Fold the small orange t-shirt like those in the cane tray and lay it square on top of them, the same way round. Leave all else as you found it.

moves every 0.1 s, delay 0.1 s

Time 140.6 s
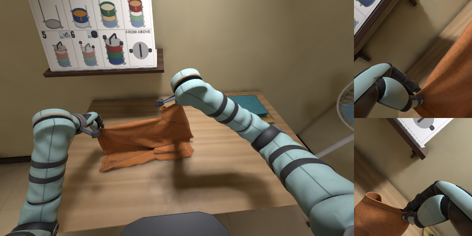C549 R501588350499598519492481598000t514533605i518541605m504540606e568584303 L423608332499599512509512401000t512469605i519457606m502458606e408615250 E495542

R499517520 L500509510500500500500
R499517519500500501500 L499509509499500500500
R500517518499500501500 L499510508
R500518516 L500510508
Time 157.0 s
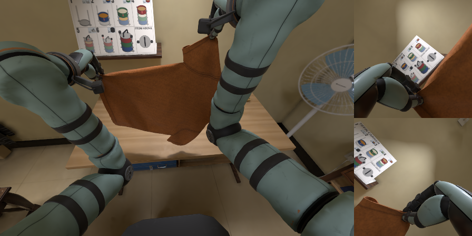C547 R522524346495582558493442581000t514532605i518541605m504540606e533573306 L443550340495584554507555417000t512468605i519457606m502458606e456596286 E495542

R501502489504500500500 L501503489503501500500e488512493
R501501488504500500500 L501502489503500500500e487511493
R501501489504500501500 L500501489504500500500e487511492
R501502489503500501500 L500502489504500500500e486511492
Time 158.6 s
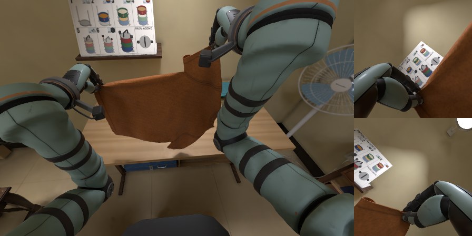C547 R523528340495575566494433574000t514532605i518541605m504540606e541581305 L443554334495577564506564424000t512468604i519457606m502458606e439607279 E495542

R499506512e533502504 L499506512e468499495
R499507512 L499507512e475500495
R500507512 L499507513e484501495
R500507513 L499507514e488501495
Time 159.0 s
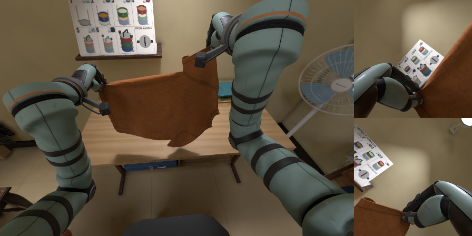C547 R522531347495575566494433574000t514532605i518541605m504540606e553581307 L443557340495577564506564423000t512468604i519457606m502458606e427607277 E495542

R500507514 L500507514500500500500
R499508514 L499508513
R499509513 L499509513
R499509513 L499509514500500500500
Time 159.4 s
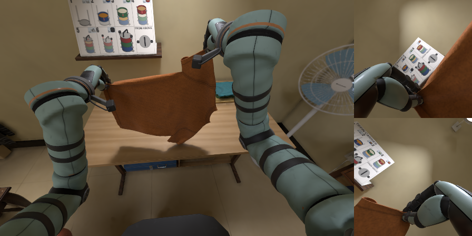C547 R522535353495575566494433574000t514532605i518541605m504540606e561582306 L442561346495577564506564423000t512468604i519457606m502458606e423607275 E495542

R499509514499500500500 L498510515499500500500
R499510515 L499510515
R499511514 L499510514
R499511514 L499511514
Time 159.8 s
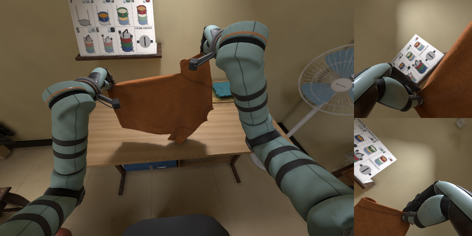C547 R521540360495575565494434575000t514532605i518541605m504540606e566583306 L441567353495578563507563422000t512468604i519457606m502458606e420607274 E495542

R499511515 L499511515500500500500
R499511513499500500500e510499498 L499510514
R500506507e507499499 L499506508
hold
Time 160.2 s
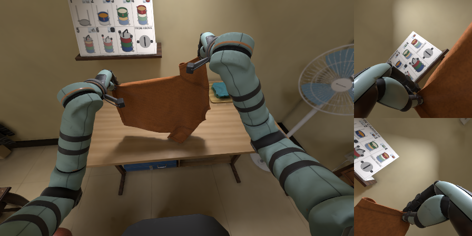C547 R520546367495576565494435576000t514532605i518541605m504540606e569584305 L441572360495578562507563422000t512468604i519457606m502458606e418607273 E495542

hold
R500498498
hold
hold
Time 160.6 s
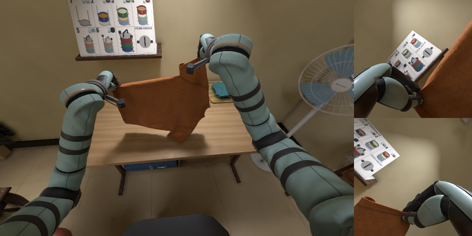C547 R521547368495576565494435576000t514532605i518541605m504540606e570584305 L441573361495578562507563422000t512468604i519457606m502458606e418607273 E495542

R500498499
L501498498
hold
hold
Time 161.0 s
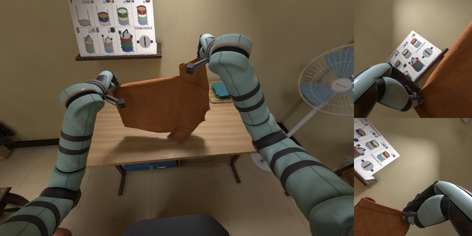C547 R521547368495576565494435576000t514532605i518541605m504540606e570584304 L441573361495578562507563422000t512468604i519457606m502458606e418607273 E495542

hold
hold
hold
hold
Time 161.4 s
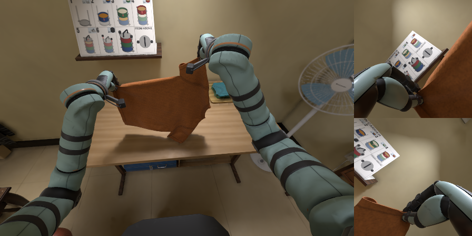C547 R521547368495576565494435576000t514532605i518541605m504540606e570584305 L441573361495578562507563422000t512468604i519457606m502458606e418607273 E495542

hold
hold
hold
hold
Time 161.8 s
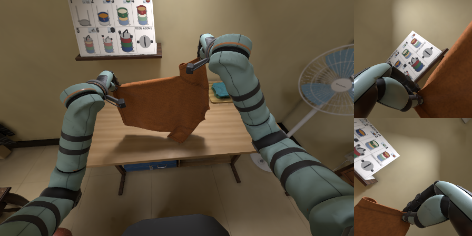C547 R521547368495576565494435576000t514532605i518541605m504540606e570584305 L441573361495578562507563422000t512468604i519457606m502458606e418607273 E495542

hold
hold
hold
hold
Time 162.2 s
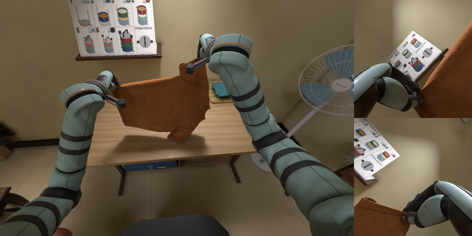C547 R521547368495576565494435576000t514532605i518541605m504540606e570584305 L441573361495578562507563422000t512468604i519457606m502458606e418607273 E495542

hold
hold
hold
hold
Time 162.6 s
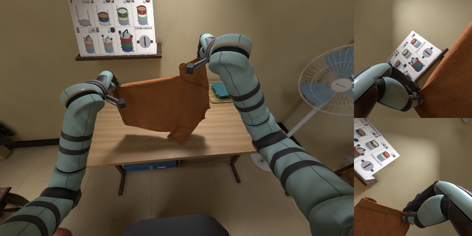C547 R521547368495576565494435576000t514532605i518541605m504540606e570584305 L441573361495578562507563422000t512468604i519457606m502458606e418607273 E495542

hold
hold
R499505506 L499505506499500500500
R499511513 L499511513
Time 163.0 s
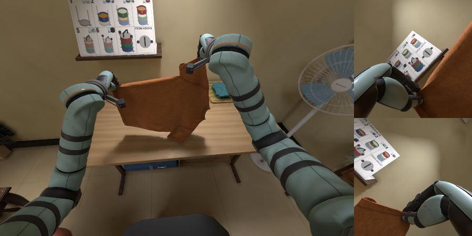C547 R521547368495576565494435576000t514532605i518541605m504540606e570584305 L441573361495578562507563422000t512468604i519457606m502458606e418607273 E495542

R499513516 L499513516
R499514516499500500500 L499513516
R499514516 L498514516500500500500
R499514515 L498514516499500500500
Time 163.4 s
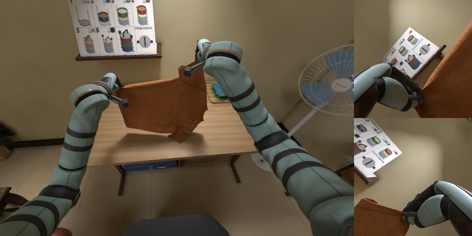C547 R520553375495577564494436577000t514532605i518541605m504540606e572585304 L440579368495579561507562422000t512468604i519457606m502458606e417607273 E495542

R499515515 L499515515
R499515516 L499515516
R499516517499499500500 L499515517
R499516517 L499516516499501500500
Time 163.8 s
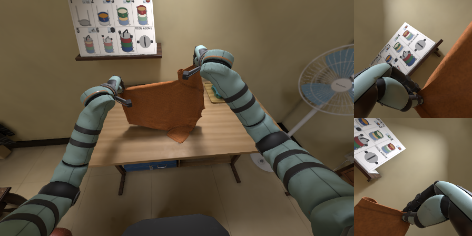C547 R519560382495577564494436577000t514532605i518541605m504540606e573585303 L440586376495579561507561421000t512468604i519457606m502458606e417606274 E495542

R499516516 L499517516
R499517516 L498517517500500500500e499494506
R498518517499500501500 L498517517e500494507
R499518517 L498518517500500500500e503494508
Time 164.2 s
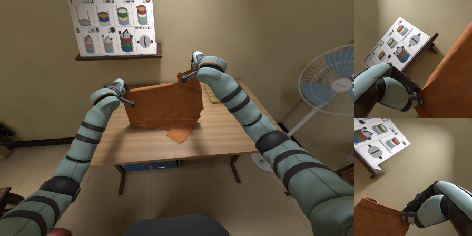C547 R519568390495578563493437577000t514532605i518541605m504540606e573586303 L439595383495580560506560420000t512468604i519457606m502458606e417604276 E495542

R498518517 L499519518499500500500e505493509
R499519517500500500500 L499518518
R499519518 L499519517
R499518517499500499500e494494504 L499518516500500500500
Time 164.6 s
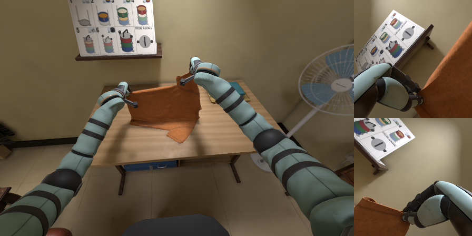C547 R518577399494578562494438578000t514532605i518541605m504540606e571585304 L438604392495581559506559419000t512468604i519457606m502458606e419601279 E495542

R499510509e496494504 L499511509
R500502502500500500500
hold
hold
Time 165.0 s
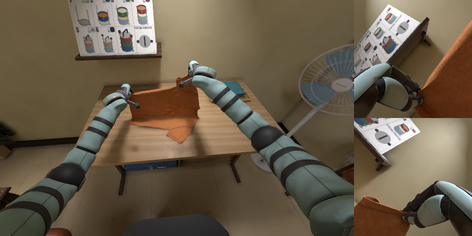C547 R517583403495579561493439579000t514533605i518541605m504540606e569583304 L438609396495581559506559419000t512468604i519457606m502458606e421599281 E495542

L500498499
hold
hold
hold
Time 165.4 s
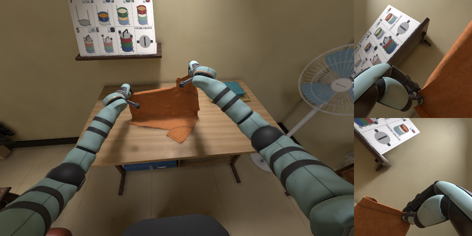C547 R517583404495579561493439579000t514533605i518541605m504540606e569584305 L438609397495581559506559419000t512468604i519457606m502458606e421599282 E495542

R501490490 L501485491
R502481483501500500500 L501473483
R502479481 L502469480501500500500
R502481482 L502470480
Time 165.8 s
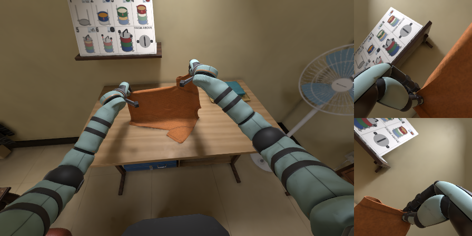C547 R518579400495579562493438578000t514533605i518541605m504540606e571584304 L438604393495581559506559419000t512468604i519457606m502458606e419600280 E495542

R502481483501500500500 L502472481
R501482485 L502473482501500500500
R501483486 L502475482
R501483485 L501477481e495500498
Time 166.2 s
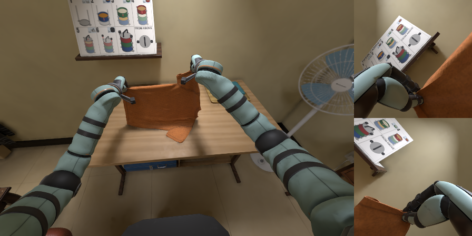C547 R518572393495578562493437578000t514532605i518541605m504540606e572585303 L439592386495580560506560420000t512468604i519457606m502458606e418602278 E495542

R501485485501500500500 L501479481
R501486487 L502480481501500500500
R501487488501500501500e502497501 L502482481
R501488489 L502485482
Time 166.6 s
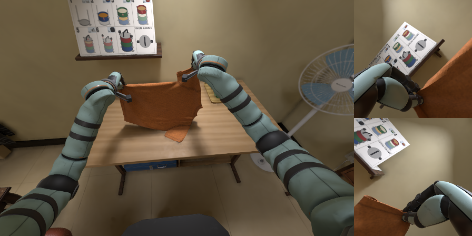C547 R519565388495577563493437577000t514532605i518541605m504540606e573585303 L439583378495579560507561421000t512468604i519457606m502458606e417603277 E495542

R502489490 L502488482501500500500
R501490491501500500500 L502491481
R501491492 L502493480
R501491492 L502494479
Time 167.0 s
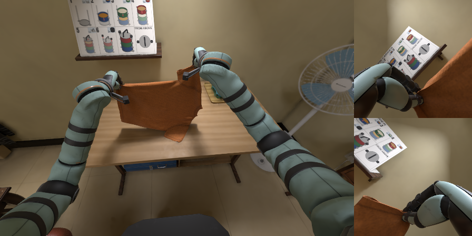C547 R519561384494577564493436576000t514532605i518541605m504540606e574585303 L440578370495579561507562422000t512468604i519457606m502458606e417605274 E495542

R501492492 L503494478
R500492493 L505494477
R500493493 L505495477
R501493494 L504496478
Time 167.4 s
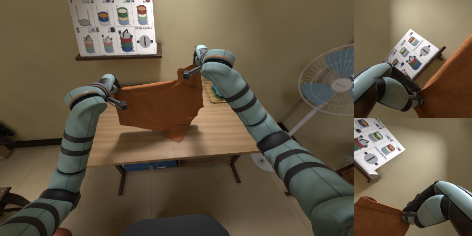C547 R519558381494577564494436576000t514532605i518541605m504540606e573585303 L441576361495579561507562422000t512468604i519457606m502458606e418608271 E495542

R501494494 L504497480e501505494
R500495495 L504496483
R500496496 L503497488
L502498492
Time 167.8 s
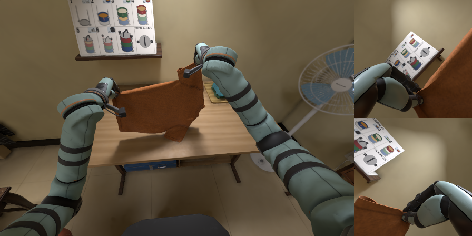C547 R519556379494577564494436576000t514532605i518541605m504540606e573585304 L443575352495579561507562422000t512468604i519457606m502458606e419611268 E495542

L501502496
L500506498
L500510500
L500513500
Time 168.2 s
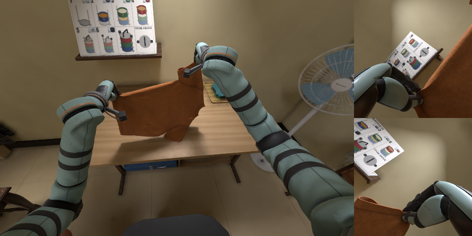C547 R519556379494577564494436576000t514532605i518541605m504540606e573585304 L444576350495579561507562421000t512468604i519457606m502458606e419612266 E495542

L500513501
L500510501
L500506503
L499503505
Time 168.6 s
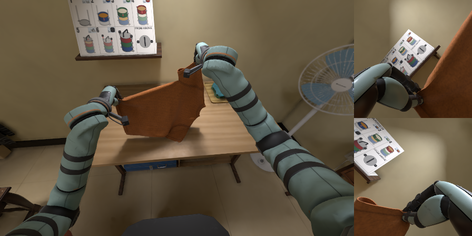C547 R519556379494577564494436576000t514532605i518541605m504540606e573585304 L444582351495579561507562421000t512468604i519457606m502458606e418614263 E495542

L498502508
R500499499 L497500511
R500499500 L497500514
R500500500 L497500515
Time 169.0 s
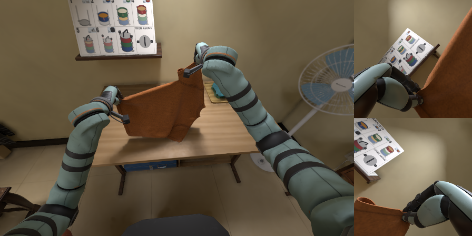C547 R519556379494577564494436576000t514532605i518541605m504540606e573585304 L443584355495579561507561421000t512468604i519457606m502458606e417613264 E495542

R501500500 L497500516
R501500500 L496499517
R500500500 L497499517e494491510
R500500501 L497500516
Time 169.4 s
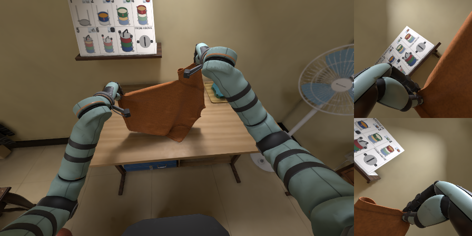C547 R520557379494577564494436576000t514532605i518541605m504540606e573585303 L441585363495579561507561421000t512468604i519457606m502458606e416611267 E495542

R500501501 L497501514
R500501501 L498501513
R500502501 L499502511
R500503503 L500502509
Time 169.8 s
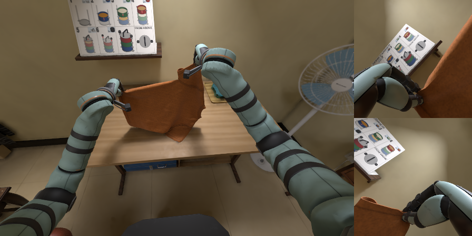C547 R519558380494577564494436576000t514532605i518541605m504540606e573585303 L440586370495579561507561421000t512468604i519457606m502458606e415607271 E495542

R500504505 L500503508
R500506506 L499505508
R499507507 L499506508
R499507507 L500506507
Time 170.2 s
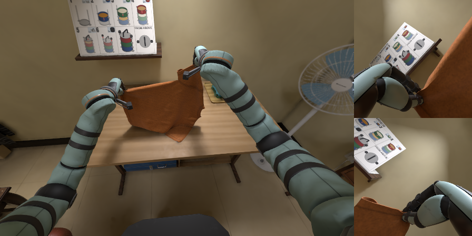C547 R519560383494577564494436576000t514532605i518541605m504540606e573585303 L440588375495579561507561421000t512468604i519457606m502458606e415606272 E495542

R500503504 L500503503
hold
hold
hold
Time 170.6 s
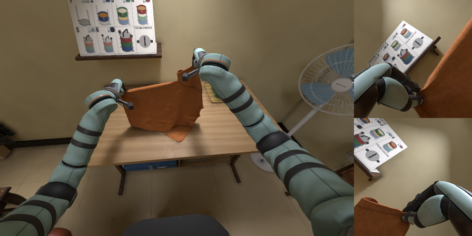C547 R519563385494577564494436576000t514532605i518541605m504540606e573586303 L439590377495579561507561421000t512468604i519457606m502458606e416606273 E495542

hold
hold
hold
hold
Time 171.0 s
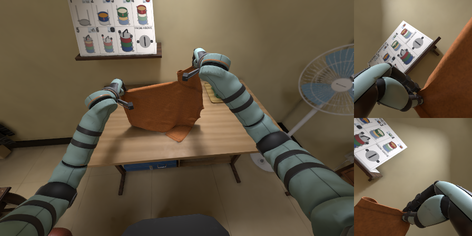C547 R519563385494577564494436576000t514532605i518541605m504540606e573586303 L439590377495579561507561421000t512468604i519457606m502458606e416606273 E495542

hold
hold
hold
hold
